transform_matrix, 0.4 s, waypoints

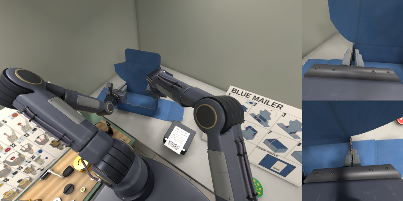R 476 279 59, 30 9 -95, 29 -96 0, 2. L 418 492 76, 91 29 -29, 30 -95 -1, 12. Base. Head 33 52. Camera 35 43 665, 52 33 -79, 54 -84 0
right matrix: 0.908 0.292 0.299 0.476 0.277 -0.956 0.093 0.279 0.313 -0.002 -0.950 0.059; gripper: 0.002
left matrix: 0.279 0.297 0.913 0.418 0.079 -0.955 0.286 0.492 0.957 -0.008 -0.290 0.076; gripper: 0.012
base: 0.000 0.000 0.000
head: 0.574 0.907

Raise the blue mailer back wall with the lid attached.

right matrix: 0.859 0.289 0.422 0.470 0.260 -0.957 0.127 0.276 0.441 0.000 -0.898 0.053; gripper: 0.000
left matrix: 0.264 0.295 0.918 0.415 0.081 -0.956 0.284 0.492 0.961 0.000 -0.276 0.067; gripper: 0.000
head: 0.574 0.897
